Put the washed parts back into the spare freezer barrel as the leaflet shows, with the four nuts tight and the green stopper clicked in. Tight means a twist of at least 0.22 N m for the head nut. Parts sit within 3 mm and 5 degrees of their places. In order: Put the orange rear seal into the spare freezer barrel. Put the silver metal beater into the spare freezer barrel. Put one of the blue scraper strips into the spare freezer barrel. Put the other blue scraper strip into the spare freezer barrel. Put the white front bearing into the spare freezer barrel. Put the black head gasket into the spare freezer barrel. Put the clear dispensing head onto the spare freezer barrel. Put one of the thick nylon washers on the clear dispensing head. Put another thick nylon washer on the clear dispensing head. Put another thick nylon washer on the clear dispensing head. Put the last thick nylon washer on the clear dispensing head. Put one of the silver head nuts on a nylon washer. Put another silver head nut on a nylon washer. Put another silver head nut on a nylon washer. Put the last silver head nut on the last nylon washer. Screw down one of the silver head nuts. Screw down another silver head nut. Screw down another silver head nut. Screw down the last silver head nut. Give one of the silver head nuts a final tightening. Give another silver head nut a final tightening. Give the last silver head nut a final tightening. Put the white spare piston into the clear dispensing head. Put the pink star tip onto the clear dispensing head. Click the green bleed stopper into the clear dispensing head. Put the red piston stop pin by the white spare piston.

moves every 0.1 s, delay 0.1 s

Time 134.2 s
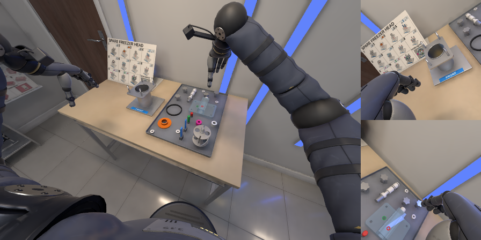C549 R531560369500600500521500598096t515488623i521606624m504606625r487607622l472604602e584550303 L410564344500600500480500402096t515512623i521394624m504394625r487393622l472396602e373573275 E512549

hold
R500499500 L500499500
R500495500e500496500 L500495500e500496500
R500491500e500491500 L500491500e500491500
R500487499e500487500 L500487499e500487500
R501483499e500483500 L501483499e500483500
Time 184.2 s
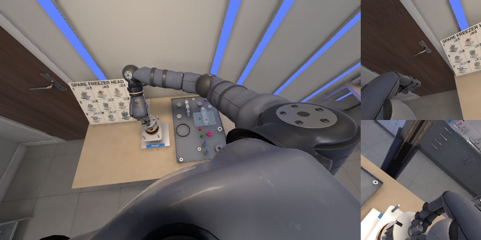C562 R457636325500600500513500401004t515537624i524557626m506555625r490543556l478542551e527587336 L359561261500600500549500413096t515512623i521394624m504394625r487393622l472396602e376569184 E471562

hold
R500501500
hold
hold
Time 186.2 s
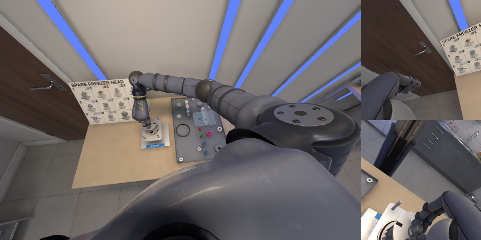C562 R457641325498600494505494400004t515537624i524557626m506555625r490543556l478542551e527590334 L359561261500600500549500413096t515512623i521394624m504394625r487393622l472396602e376569185 E471562

R500498500
hold
hold
hold
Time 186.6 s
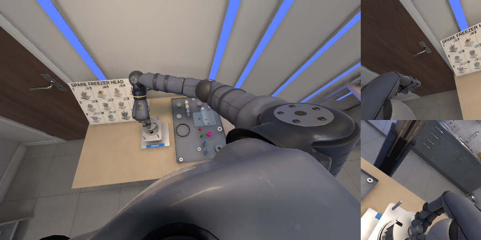C562 R457641325499600494505494400004t515537624i524557626m506555625r490543556l478542551e528590334 L359561261500600500549500413096t515512623i521394624m504394625r487393622l472396602e376569184 E471562

hold
R500498499
R500495500
R500492501
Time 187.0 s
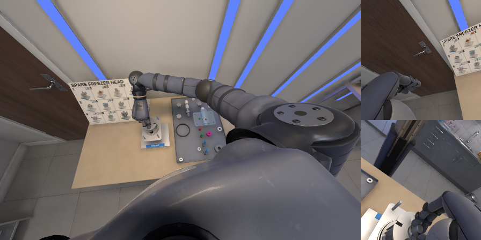C562 R457640325498600494505494400004t515537624i524557626m506555625r490543556l478542551e528590334 L359561261500600500549500413096t515512623i521394624m504394625r487393622l472396602e376569184 E471562

R500493501
hold
hold
hold
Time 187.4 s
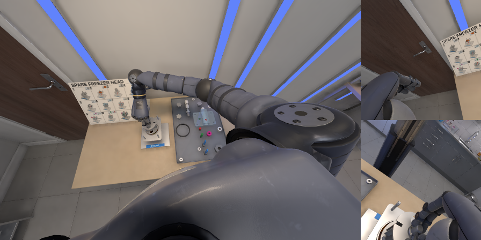C562 R457639325498600494505494400004t515537624i524557626m506555625r490543556l478542551e528589335 L359561261500600500549500413096t515512623i521394624m504394625r487393622l472396602e376569184 E471562

hold
R501500499500499499500t503516495i497488495m500495498
R501501498
R500502499
R500503500
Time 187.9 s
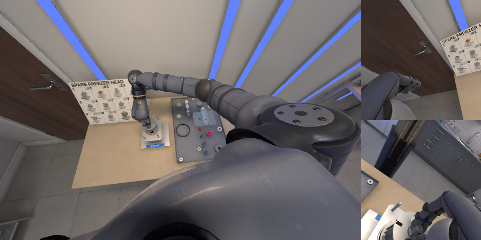C562 R457640325499600494506494400004t515537624i524557626m506555625r490543556l478542551e527589334 L359561261500600500549500413096t515512623i521394624m504394625r487393622l472396602e376569184 E471562

R501503500
R501503499501500500500
R500503500
R501505499
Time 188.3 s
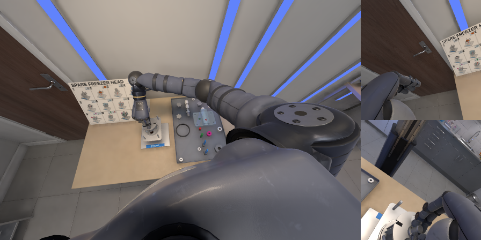C562 R457641325499600495506495400004t515536625i524556625m506554625r490543556l478542551e527590334 L359561261500600500549500413096t515512623i521394624m504394625r487393622l472396602e376569184 E471562

R501498499
hold
hold
hold
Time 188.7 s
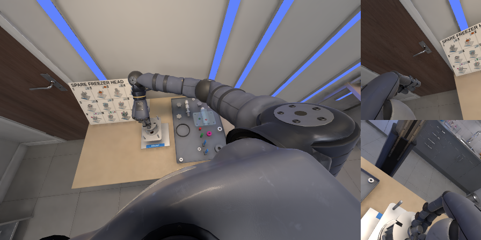C562 R457641325499600495506495400004t515536625i524556625m506555625r490543556l478542551e527590334 L359561261500600500549500413096t515512623i521394624m504394625r487393622l472396602e376569184 E471562

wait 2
R500495500
R500491500
R500492500
hold
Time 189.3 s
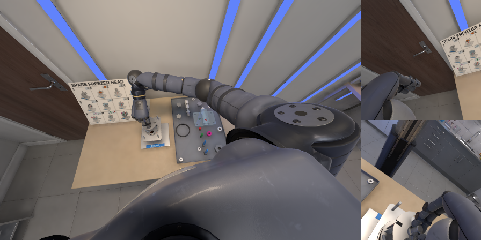C562 R457639325499600495506495400004t515536625i524556625m506555625r490543556l478542551e527589334 L359561261500600500549500413096t515512623i521394624m504394625r487393622l472396602e376569184 E471562

hold
R501497499502499502500
R502496499503499503500
R502496499
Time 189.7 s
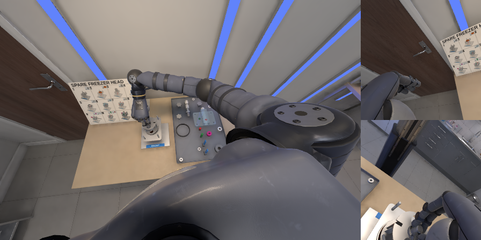C562 R457639325497600497507498400004t515536625i524556625m506555625r490543556l478542551e529589335 L359561261500600500549500413096t515512623i521394624m504394625r487393622l472396602e376569184 E471562

hold
hold
hold
R499499500501500500500
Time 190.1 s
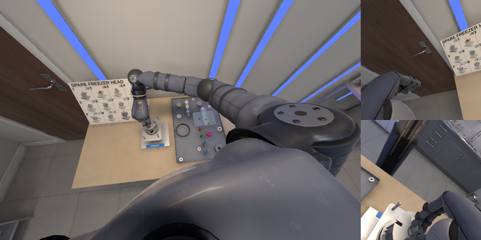C562 R457638325497600498507498400004t515536625i524556625m506555625r490543556l478542551e529589335 L359561261500600500549500413096t515512623i521394624m504394625r487393622l472396602e376569184 E471562

R500500499501499501500
R500501499
R500503500
R500504500
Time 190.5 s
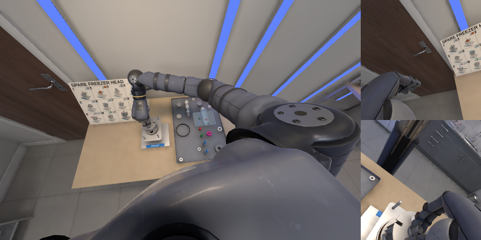C562 R457640325496600498508499400004t515536625i524556625m506555625r490543556l478542551e529590335 L359561261500600500549500413096t515512623i521394624m504394625r487393622l472396602e376569184 E471562

R500505499
R500504499
R501504500
R501504500
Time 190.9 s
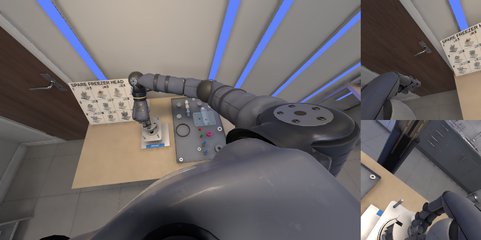C562 R457642325496600498508499400004t515536625i524556625m506555625r490543556l478542551e529590334 L359561261500600500549500413096t515512623i521394624m504394625r487393622l472396602e376569184 E471562

R501504499t502517493m500496498
R500502499
R500500500
hold
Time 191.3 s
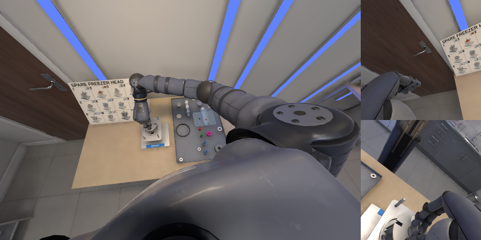C562 R457644325496600498508499400004t515537624i524556625m506555625r490543556l478542551e529591334 L359561261500600500549500413096t515512623i521394624m504394625r487393622l472396602e376569184 E471562

hold
R501505500
R501512500
R500517499
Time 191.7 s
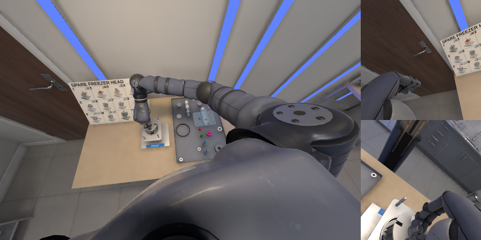C562 R457647325496600498508499400004t515537624i524556625m506555625r490543556l478542551e528592333 L359561261500600500549500413096t515512623i521394624m504394625r487393622l472396602e376569184 E471562

R500518500
R500519500
R500518500
R500518499
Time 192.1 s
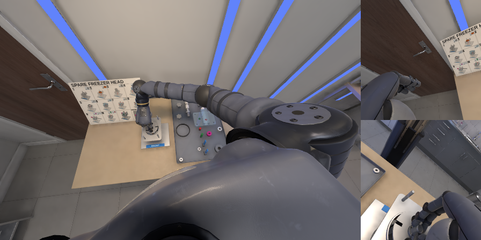C562 R457655325496600498508498400004t515537624i524556625m506555625r490543556l478542551e527594330 L359561261500600500549500413096t515512623i521394624m504394625r487393622l472396602e376569184 E471562

R501517500
R501514500
R500510500
R500507499
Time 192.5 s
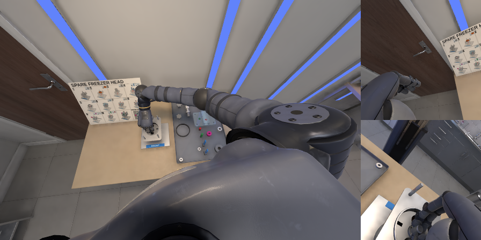C562 R457663325496600498508498400004t515537624i524556625m506555625r490543556l478542551e525596328 L359561261500600500549500413096t515512623i521394624m504394625r487393622l472396602e376569184 E471562

R500504500
R500501500501500500500
hold
hold
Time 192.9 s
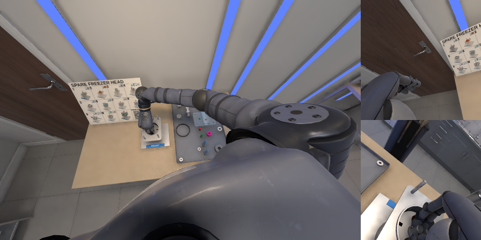C562 R457664325496600499508499400004t515537624i524556625m506555625r490543556l478542551e525597328 L359561261500600500549500413096t515512623i521394624m504394625r487393622l472396602e376569184 E471562

R501500500t502512496i498491497m500497498
Rt501504499i499497499m500499500
Rt500499500i500501500m500501500
Rt500498500i500502500m500502500
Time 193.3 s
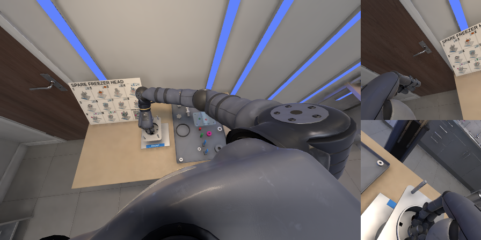C562 R457664325496600499508499400007t515535624i524558626m506556625r490543556l478542551e525597328 L359561261500600500549500413096t515512623i521394624m504394625r487393622l472396602e376569185 E471562

Rt500497500i500503500m500503500
Rt500496500i500504500m500504500
Rt500495500i499505500m500507500r500500503l501498503
Rt500497500r500499504l501497504
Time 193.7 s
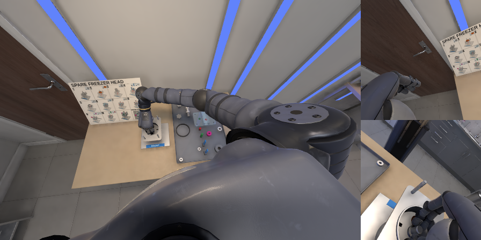C562 R457664325496600499508499400017t515530624i524563626m506562625r490542557l478541552e525597328 L359561261500600500549500413096t515512623i521394624m504394625r487393622l472396602e376569185 E471562

R500500500r500498507l500499504
Rm500501500r500499504l500499502
Rr499500504l500500502
Rr500500502
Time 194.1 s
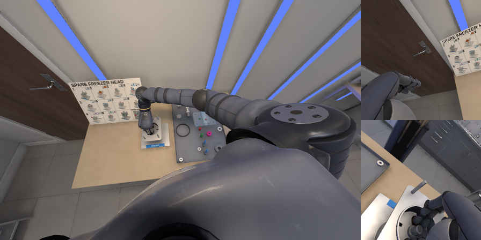C562 R457664325496600499508499400019t515530624i523564626m506564625r490541563l478540556e525597328 L359561261500600500549500413096t515512623i521394624m504394625r487393622l472396602e376569185 E471562

Rr500500502l500500502
Rr500500502
Rr500500502l500500502
R500499500r500499501
R500493500r500499501
R500487500l501500501
R501483500
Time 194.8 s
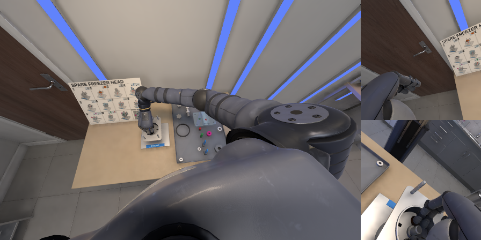C562 R457662325496600499508499400019t515530624i523564626m506564625r490540566l478540559e526596329 L359561261500600500549500413096t515512623i521394624m504394625r487393622l472396602e376569185 E471562

R501483500
R500489500
hold
hold
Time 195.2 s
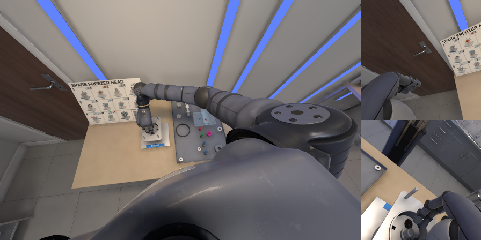C562 R457656325496600499508500400019t515530624i523564626m506564625r490540566l479540559e527595330 L359561261500600500549500413096t515512623i521394624m504394625r487393622l472396602e376569185 E471562

hold
Rt500499500i500502500
Rt499490502i499512502m499492494
Rt499476502i497527502m499481477
Rt500465500i494535499m500480461
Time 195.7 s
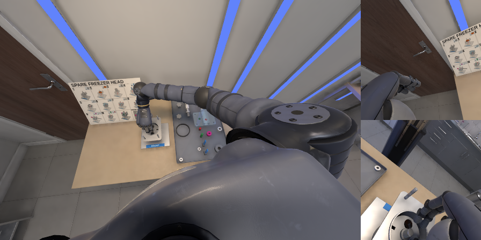C562 R457656325496600499508499400030t514520626i523576628m505555618r490540566l479540559e527595330 L359561261500600500549500413096t515512623i521394624m504394625r487393622l472396602e376569185 E471562

Rt501467497i494529496m501489458
Ri495516495m501497475
Ri497506498m500499490
Rt500497499m500500496
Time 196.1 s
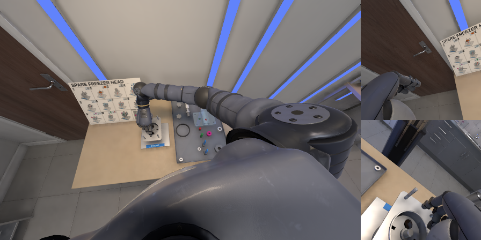C562 R457656325496600499508499400069t515489624i516603625m506543578r490540566l479540559e527595330 L359561261500600500549500413096t515512623i521394624m504394625r487393622l472396602e376569185 E471562

hold
hold
hold
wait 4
Re499509492
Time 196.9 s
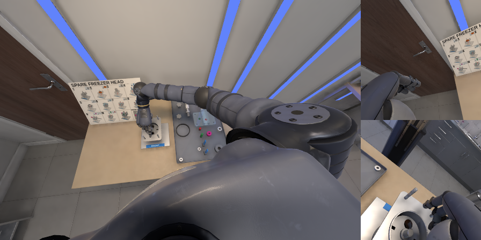C562 R457656325496600499508499400071t515488623i515605624m506543575r490540566l479540559e527595330 L359561261500600500549500413096t515512623i521394624m504394625r487393622l472396602e376569185 E471562

Re498516485
Re496517483
Re495515483
Re494514483
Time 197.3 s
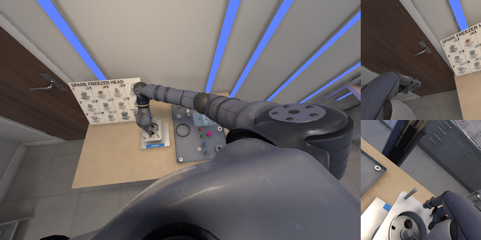C562 R457656325496600499508499400071t515488623i515605624m506543575r490540566l479540559e525602323 L359561261500600500549500413096t515512623i521394624m504394625r487393622l472396602e376569185 E471562

Re494512484
hold
hold
R500500500500500500500
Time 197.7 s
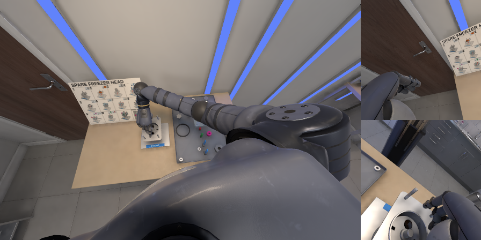C562 R457656325496600499508499400071t515488623i515605624m506543575r490540566l479540559e524605319 L359561261500600500549500413096t515512623i521394624m504394625r487393622l472396602e376569185 E471562

hold
hold
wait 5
R501488500500502500500t500506502i500498501
R504476499500505500500t500516501i500489501e513495511
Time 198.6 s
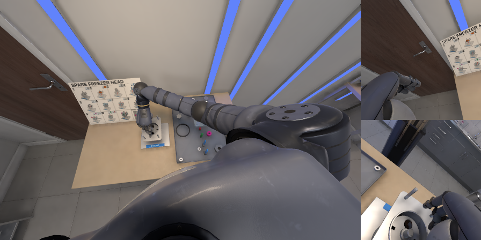C562 R457656325496600499507499400071t515488623i515605624m506543575r490540566l479540559e524605319 L359561261500600500549500413096t515512623i521394624m504394625r487393622l472396602e376569184 E471562

R515471495500512500500i500488501e533495517
R529474491499519500500t500511500i500487500e552498515
R542482485498523500500t500509500i500488500e564506503
R549490482498524500500t500513500i500487500e569511490
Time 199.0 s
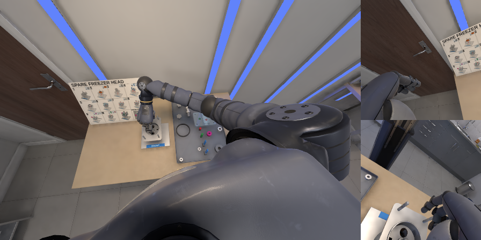C562 R468644321496600500482499402046t515505625i515588625m506543575r490540566l479540559e545605324 L359561261500600500549500413096t515512623i521394624m504394625r487393622l472396602e376569184 E471562

R550498481497525500500t500513500i500487500
R550502481497525499500t500511500i500488500
R550505481498525499500t500509500i500488500
R549508482498525500500t500508500i500489500
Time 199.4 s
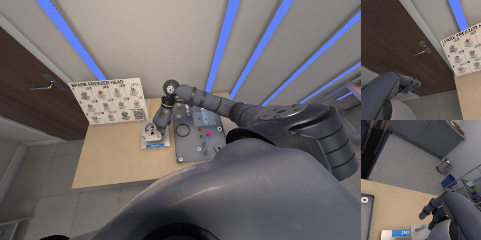C562 R490644313496600498446496416023t515519625i516573625m506543575r490540566l479540559e576607314 L359561261500600500549500413096t515512623i521394624m504394625r487393622l472396602e376569185 E471562

R550511482498525500500t500509500i500495500
R550512482498524500500t500503500i500496500
R548512482499524501500t500504500
R546513483499524500500t500503499i500494499m500500499e557449472
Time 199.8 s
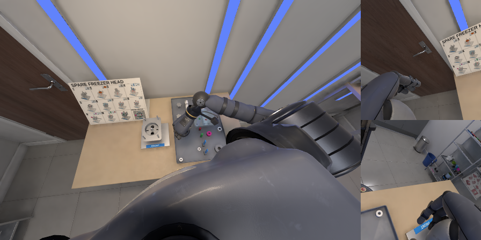C562 R511648305494600498419494442013t515526625i516566626m506543575r490540566l479540559e606594299 L359561261500600500549500413096t515512623i521394624m504394625r487393622l472396602e376569184 E471562

R546516483499524500500i500497499e548433489
R545519483499524501500t499501500i499500500e535423508
R543521484499523501500e520434514
R540522486499522501500t500499500m500500501e509456509
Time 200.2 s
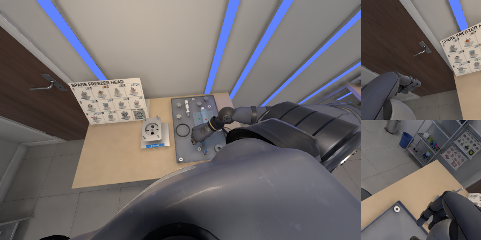C562 R529655299494600498405493470010t515529624i515564625m506543574r490540566l479540559e621565300 L359561261500600500549500413096t515512623i521394624m504394625r487393622l472396602e376569185 E471562

R529522489500518501500i500501500e506483496
R517521493500512501500e505504485
R507514497500507500500e503509487
R502505499e502504493
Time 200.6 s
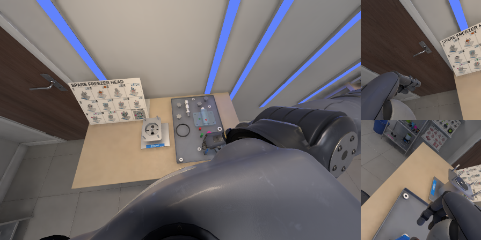C562 R540664295492600499401492493011t515528624i515565625m506543575r490540566l479540559e623562296 L359561261500600500549500413096t515512623i521394624m504394625r487393622l472396602e376569185 E471562

R500501501e502501496
Re500501499
R500500500
hold
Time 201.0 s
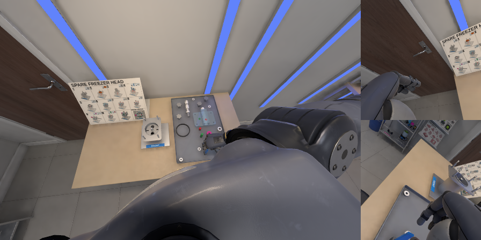C562 R540665295492600499400492494011t515528624i515565625m506543575r490540566l479540559e624562295 L359561261500600500549500413096t515512623i521394624m504394625r487393622l472396602e376569184 E471562

hold
R500507500500498500500
R499514500500497500500t500502500i500498500
R499516502t500503500i500497500m500500499
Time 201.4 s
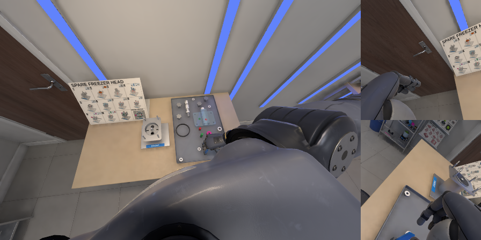C562 R540668295492600499401492492011t515528624i515565625m506543575r490540566l479540559e622565298 L359561261500600500549500413096t515512623i521394624m504394625r487393622l472396602e376569185 E471562

R500514501t500501500i500498500
R500508500t500502500i500498500
Rt500506499i501494498m500500498r500500498l500500499
Rt500501500i500499500m500500501r500500499l500499500
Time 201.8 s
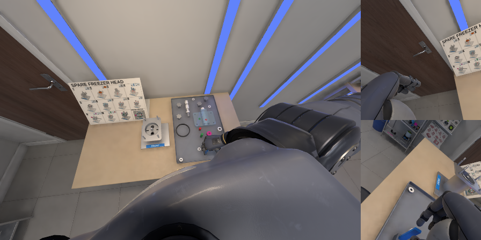C562 R540672295492600499401492492007t515530624i516563625m506543574r490540566l479540559e621567298 L359561261500600500549500413096t515512623i521394624m504394625r487393622l472396602e376569184 E471562

Rt500504499i500495499m500500499r500500499l500500499
Rt500502501i500499501m500500501r500500501l500500501
Ri500497501
Ri500498501
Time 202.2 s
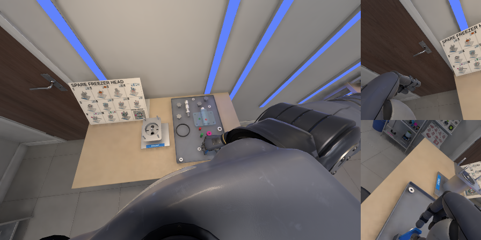C562 R540672295492600499401492492001t515534624i516558625m506543573r490540565l478539559e621567298 L359561261500600500549500413096t515512623i521394624m504394625r487393622l472396602e376569184 E471562

Rt499504500i500496500
Rt500505500i501494500
Rt500505500i501494500
Rt500501499i500497499
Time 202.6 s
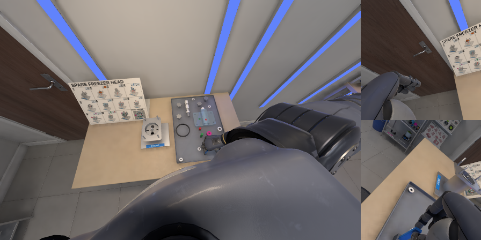C562 R540671295492600499401492492000t515538625i516555626m506543574r490540566l478539559e621567298 L359561261500600500549500413096t515512623i521394624m504394625r487393622l472396602e376569185 E471562

Rt501505498i501494497r500500499l501500499
Rt501509496i501491496m500500497r500500497l501500497
hold
Rm500500497r500500497
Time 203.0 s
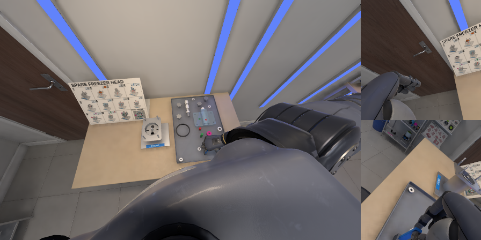C562 R540671295492600499401492492000t515538624i516554625m506543572r490540564l479539558e621567298 L359561261500600500549500413096t515512623i521394624m504394625r487393622l472396602e376569185 E471562

Rt501508498m500500497r500500497l500500498
Rm500500497l500500498
hold
R500499500m500500497r500500497l501501498
R500492500
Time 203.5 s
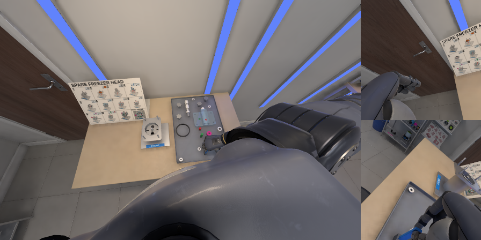C562 R540671295492600499401492492000t515538624i516554625m506543568r490540560l479540555e621567298 L359561261500600500549500413096t515512623i521394624m504394625r487393622l472396602e376569185 E471562

R500484500500499500500m500500497r500501497l500501498
R498477500500496500500
R493474502500491500500m500501497r500501498l500500498
R484480507500484500500e496497511
